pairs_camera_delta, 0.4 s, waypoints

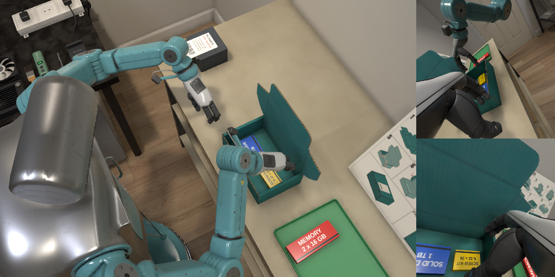R 178 79 1187, 5 24 97, 100 -5 -4, 85, tips 15 -3 125, 21 97 125, 4 97 125. L -12 -78 1278, 13 53 84, -67 -58 47, 48, tips 15 -16 124, 21 -78 125, 4 -78 125. Base. Camera 1209, -6 -46 -89

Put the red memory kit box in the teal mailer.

R: position x=+56 y=+96 z=-45 rotation rx=+3.9 ry=+12.4 rz=+22.2 grip=+1 thumb thumb_x=+0 thumb_y=+0 thumb_z=+0 index index_x=+0 index_y=+0 index_z=+0 middle middle_x=+0 middle_y=+0 middle_z=+0 | L: position x=+0 y=+0 z=+0 grip=+1 thumb thumb_x=+0 thumb_y=+0 thumb_z=+0 index index_x=-1 index_y=-1 index_z=+1 middle middle_x=+0 middle_y=-1 middle_z=+1 | base forward=+0 left=+0 turn_left=+0.0
